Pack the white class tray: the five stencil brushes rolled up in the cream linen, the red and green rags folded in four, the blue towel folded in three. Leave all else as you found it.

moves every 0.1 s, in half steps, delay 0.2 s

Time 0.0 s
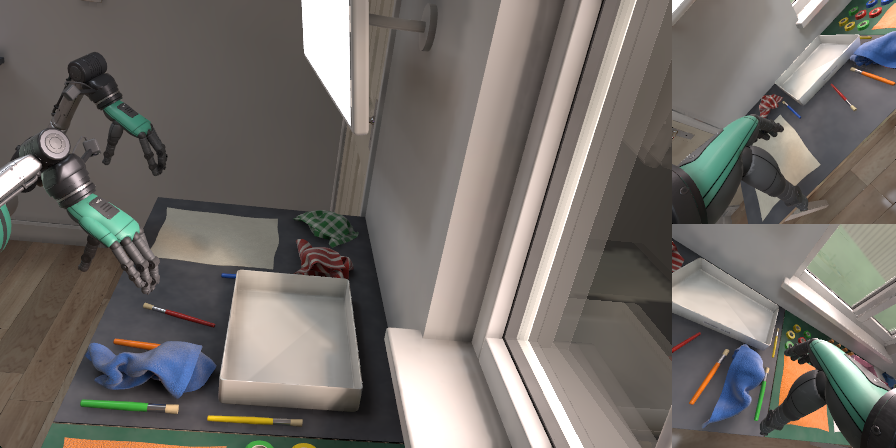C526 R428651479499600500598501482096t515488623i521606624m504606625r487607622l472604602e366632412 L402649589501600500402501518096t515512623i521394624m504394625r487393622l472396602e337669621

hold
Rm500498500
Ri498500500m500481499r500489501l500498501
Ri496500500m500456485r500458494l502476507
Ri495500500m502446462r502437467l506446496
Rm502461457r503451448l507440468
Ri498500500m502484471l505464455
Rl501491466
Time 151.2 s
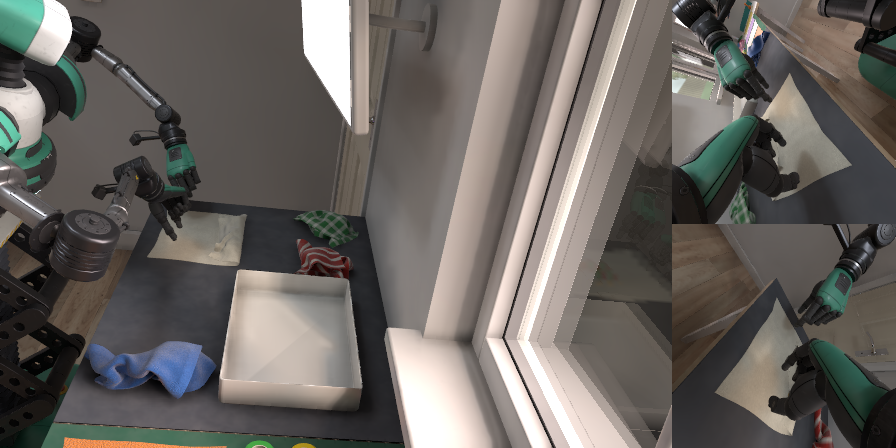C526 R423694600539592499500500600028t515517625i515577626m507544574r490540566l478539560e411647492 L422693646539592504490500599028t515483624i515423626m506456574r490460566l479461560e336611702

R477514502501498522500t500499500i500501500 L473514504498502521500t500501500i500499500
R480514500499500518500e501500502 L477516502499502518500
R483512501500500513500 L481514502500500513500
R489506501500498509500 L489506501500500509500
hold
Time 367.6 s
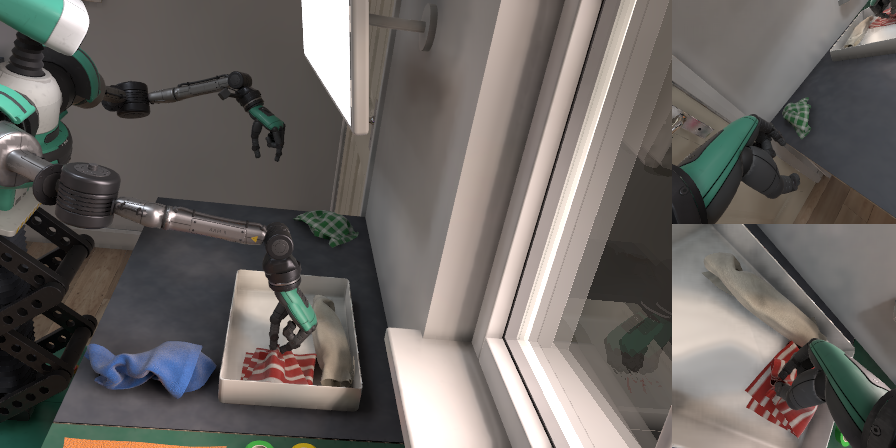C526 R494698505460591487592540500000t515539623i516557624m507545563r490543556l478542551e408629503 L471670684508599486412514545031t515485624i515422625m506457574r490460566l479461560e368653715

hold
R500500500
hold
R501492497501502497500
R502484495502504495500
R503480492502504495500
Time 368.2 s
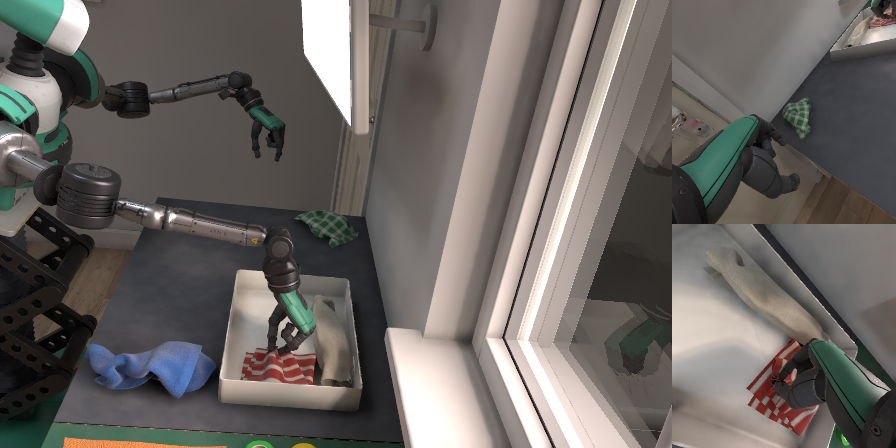C526 R494699504459590487591541500000t515539623i516557624m507545563r490543556l478542551e409630503 L471670684508599486412514545031t515485624i515422625m506457574r490460566l479461560e368653715

R504478494504506494500
R504478494504506494500
R505482491503506492500
R507486490500506487500
R509488487499508483500
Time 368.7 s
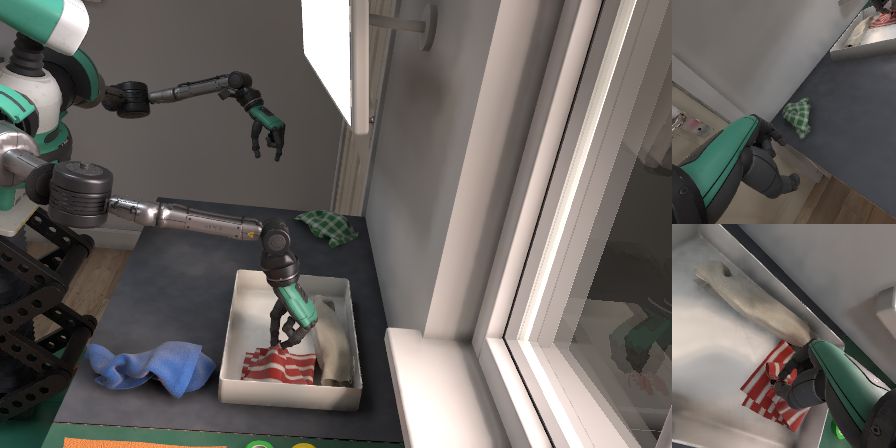C526 R495694503464593491593536496000t515539623i516557624m507545563r490543556l478542551e407628500 L471670684508599486412514545031t515485624i515422625m506457574r490460566l479461560e368653715

R509490487498508481500
R509492491499506483500
R507500497499504487500
R506506499498504492500t503516494
R504512500499502494500
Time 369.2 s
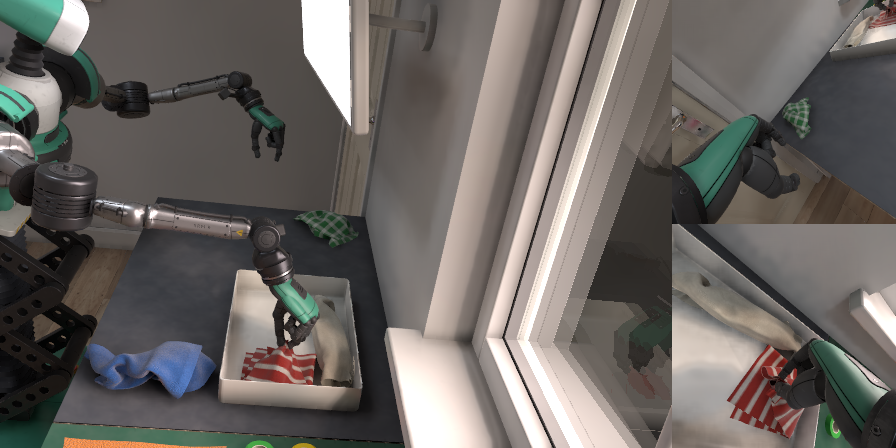C526 R498692500478597492597521490000t514540623i516557624m507545563r490543556l478542551e402627494 L471670684508599486412514545031t515485624i515422625m506457574r490460566l479461560e368653715

R504512500
Ri503484494
R501500502
hold
hold
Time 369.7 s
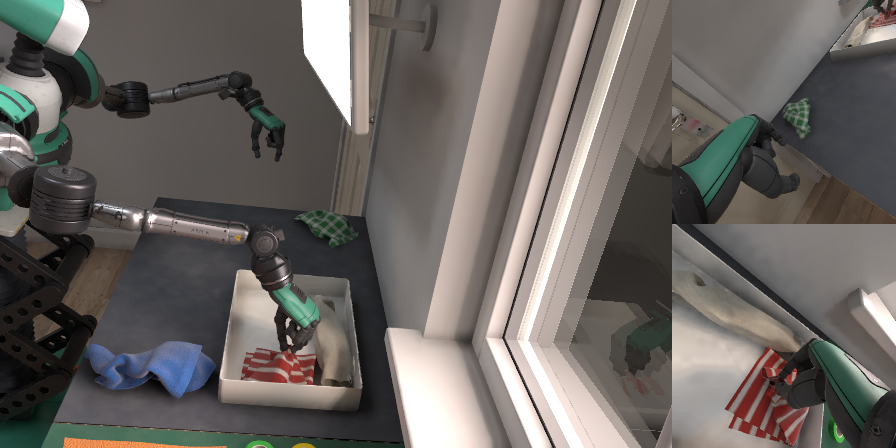C526 R499694500481598492598518488000t515540623i517557624m507545563r490543556l478542551e402628493 L471670684508599486412514545031t515485624i515422625m506457574r490460566l479461560e368653715

Rt502517494
Rt502516494
R500500500499502498500i502485494
R501502502t502514494i502486494
R501504502499500498500t502510496i501490496m500500502r500499502l500499501
Rt501500499i500498499m500500504r500498506l501498505
R498500501501500497500t501491501i499505501m500498508r500499506l500499506
Rm500499509r500499504l501499507
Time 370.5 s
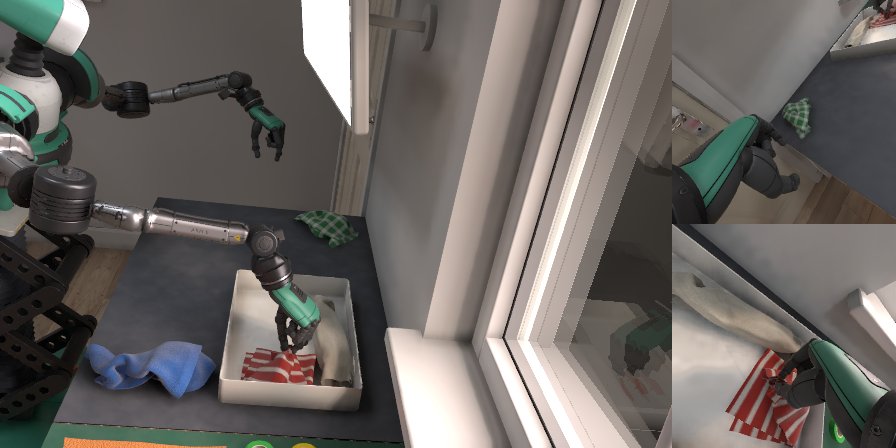C526 R500695501482598492598516488000t514540623i516557624m507545563r490543556l478542551e402628493 L471670684508599486412514545031t515485624i515422625m506457574r490460566l479461560e368653715

R498500501499500498500t500488501i499509501r500500502
R499500503499500498500t500496500i500503500m500500502r500500502
Rt500494500i500506500m500500501r500500502
R500498504499500498500t500499500i500502500r500500502
R498494514494498496500t500494500i500506500
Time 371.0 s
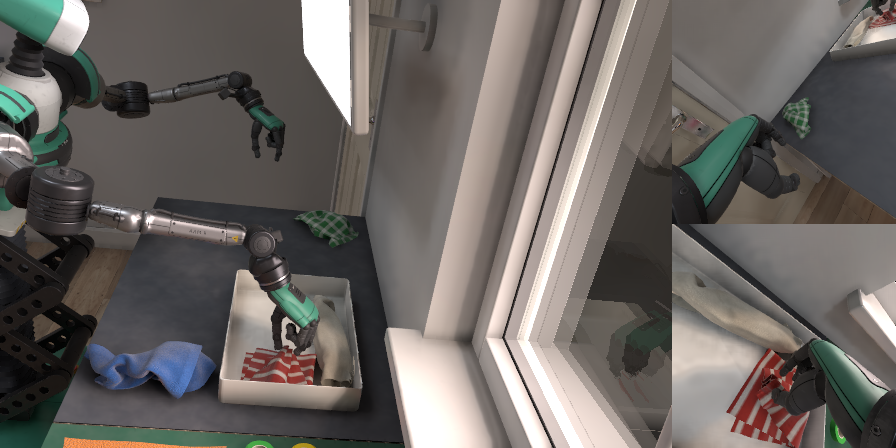C526 R499695501484598492598515487011t515528624i515565625m507543573r490541563l479539559e401628492 L471670684508599486412514545031t515485624i515422625m506457574r490460566l479461560e368653715

R496490526488494497500t500498500i500502500r500499501
R493488538483492497500t500494500i499506500r500499501e503482503
R491490544479492498500t500497500i499502500
R489492543476494500500t500495500i500505500
R489496538477494502500t500498500i500502500
